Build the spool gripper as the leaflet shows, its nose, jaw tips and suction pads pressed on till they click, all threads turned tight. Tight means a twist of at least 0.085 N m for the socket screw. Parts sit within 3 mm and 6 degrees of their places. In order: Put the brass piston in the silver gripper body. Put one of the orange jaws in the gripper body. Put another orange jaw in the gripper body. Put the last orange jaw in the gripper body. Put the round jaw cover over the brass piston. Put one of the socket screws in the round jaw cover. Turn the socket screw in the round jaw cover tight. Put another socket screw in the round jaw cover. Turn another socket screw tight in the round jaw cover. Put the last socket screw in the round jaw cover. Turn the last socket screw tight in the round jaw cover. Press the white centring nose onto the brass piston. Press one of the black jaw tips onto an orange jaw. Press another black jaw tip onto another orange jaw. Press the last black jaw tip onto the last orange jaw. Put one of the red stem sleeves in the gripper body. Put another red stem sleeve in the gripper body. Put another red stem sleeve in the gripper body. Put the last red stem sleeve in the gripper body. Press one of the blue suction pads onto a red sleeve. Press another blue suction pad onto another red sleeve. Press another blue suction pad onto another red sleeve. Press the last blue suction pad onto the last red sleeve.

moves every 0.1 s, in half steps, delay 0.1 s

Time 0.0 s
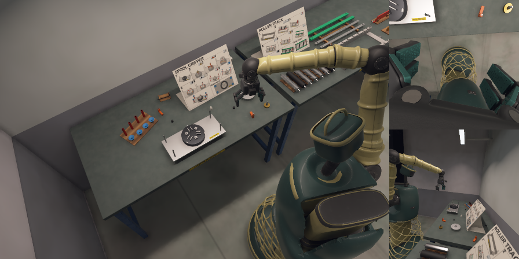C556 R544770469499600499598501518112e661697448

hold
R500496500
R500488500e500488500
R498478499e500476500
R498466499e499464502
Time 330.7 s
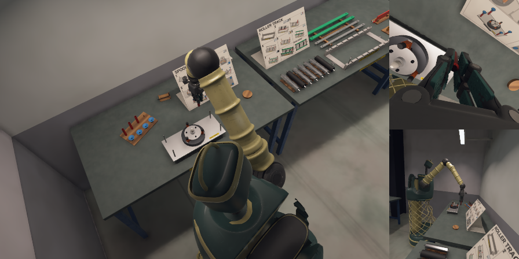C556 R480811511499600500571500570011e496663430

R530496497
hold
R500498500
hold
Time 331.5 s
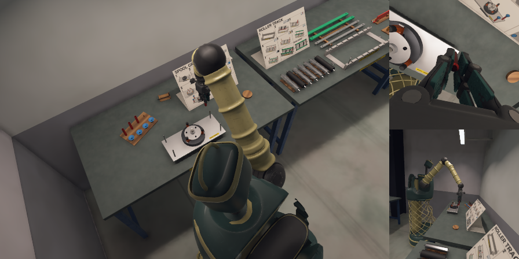C556 R486810510500600500571500570011e498662429

R525508469
R520516475
R513522485
R505526494
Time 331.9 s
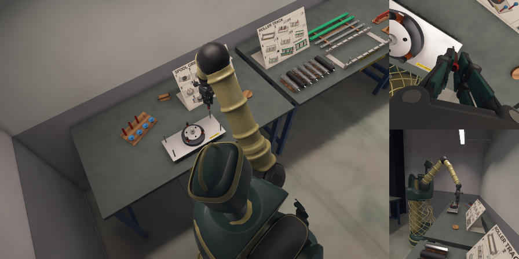C556 R491813503500600500571500570011e501660429

R500522497
R498512499
hold
hold
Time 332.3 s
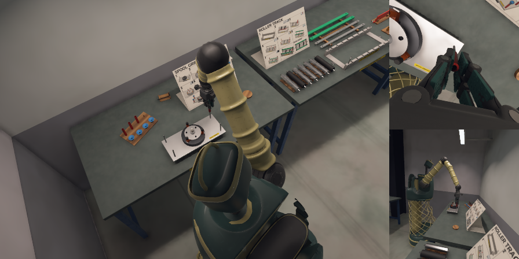C556 R491817503500600500571500570011e501662431

R500522500e491512513
R500546500
R498562499
R500568500
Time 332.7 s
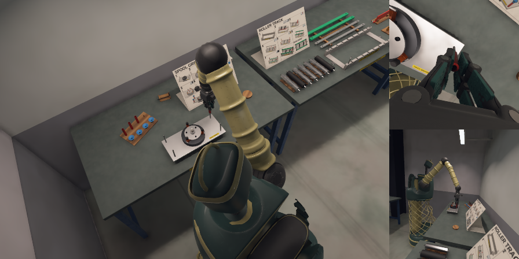C556 R491823503500600500571500570011e499666436

R498560499
R498546499500500500514
R498524499
R498508499
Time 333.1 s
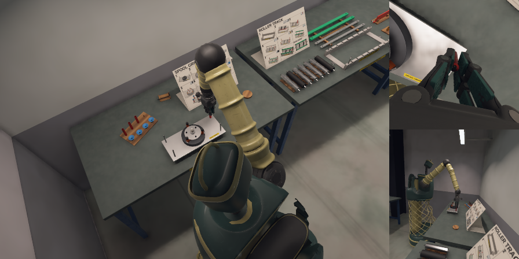C556 R491835503501600500571500570016e498673443

hold
hold
hold
hold
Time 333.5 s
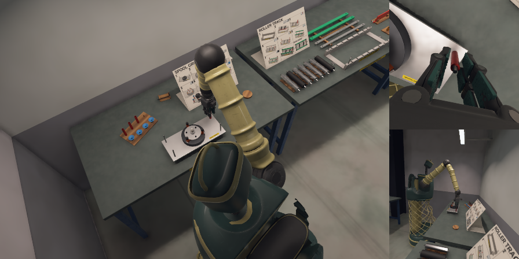C556 R491835503500600500571500570025e498673443

R498490499
R498478499
R501468498
R494464498500500500511
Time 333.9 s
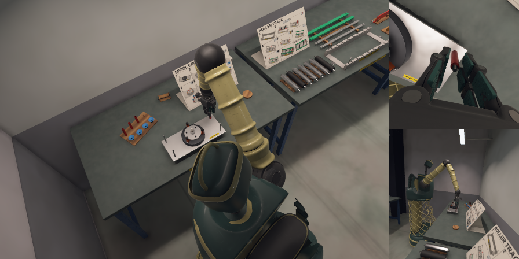C556 R491833503500600500571500570025e498671441

R457464501500498500500
R418470505500496500500
R392480506500494500500e436512469
R388492505500494500500e433522473
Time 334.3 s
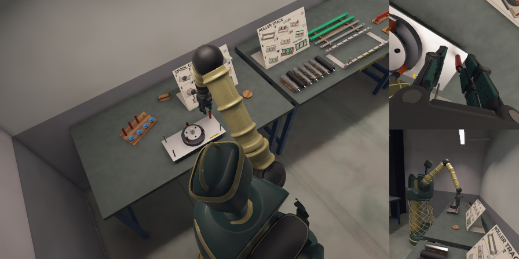C556 R480825504500600500570500572036e490669434

R389500506500494500500e435528480
R389502506500494500500e442530485
R388504505500492503500e443532486
R385504505500492503500e445536484
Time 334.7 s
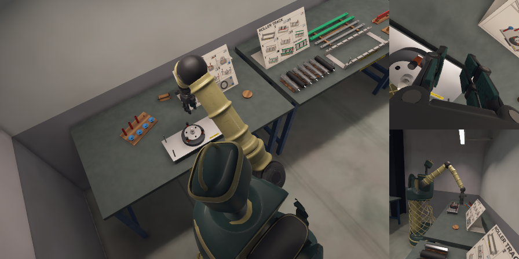C556 R459825505501600500567500574036e479674431

R386504504500494500500e447540488
R388506505500494500500e448542490
R389508506500492503500e451544492
R388508505500492503500e453548493
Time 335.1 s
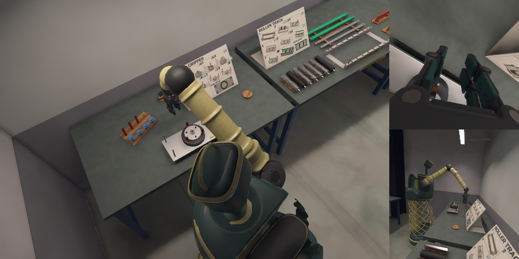C556 R431827507501600499562500578036e464686427

R389508506502494501500
R388508505502494501500
R389510506502494501500
R388510505502492501500
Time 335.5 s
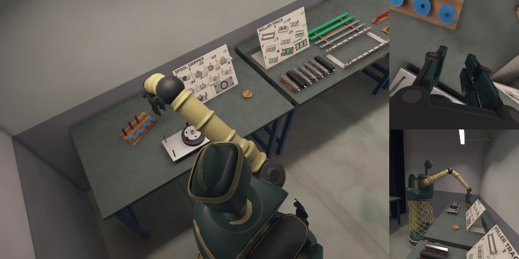C556 R407828508501600500559500581036e454698426

R388510505499492502500
R388510505500494503500
R392510506502494501500
R400510504502494501500
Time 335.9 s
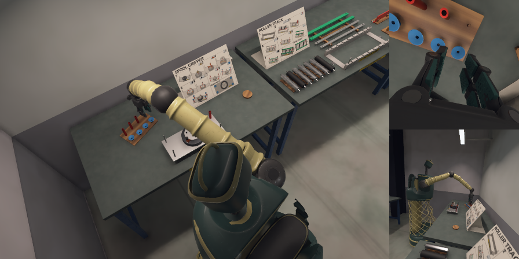C556 R385830509501600500555500584036e448710427

R419508503500496503500
R443508503500498503500
R470504503
hold
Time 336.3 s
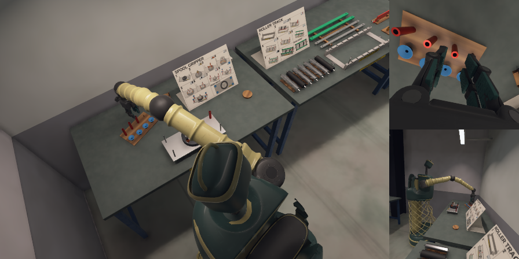C556 R367832511501600500552500585036e442727430

R500498500
hold
R503500500
R504514501
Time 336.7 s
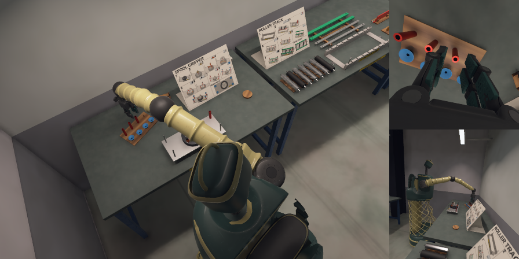C556 R366832511500600500552500585036e443726430

R506528499
R506538499
R504538501
R503534500
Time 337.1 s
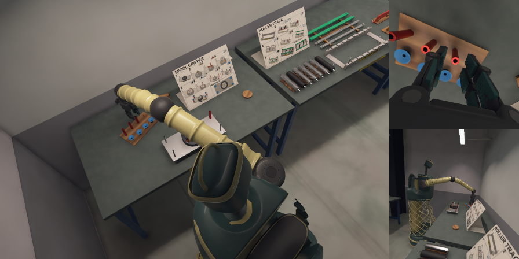C556 R367839511500600500552500585036e442730431

R501530498e492520497
R500516500
hold
hold
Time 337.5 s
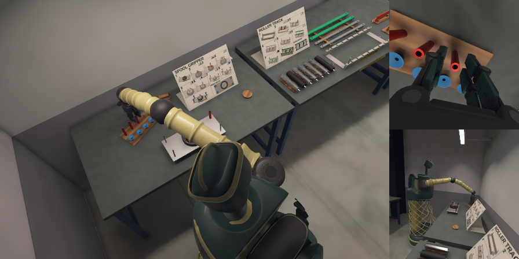C556 R368844511500600500552500585036e441733431

R501500498500500500464
hold
hold
hold
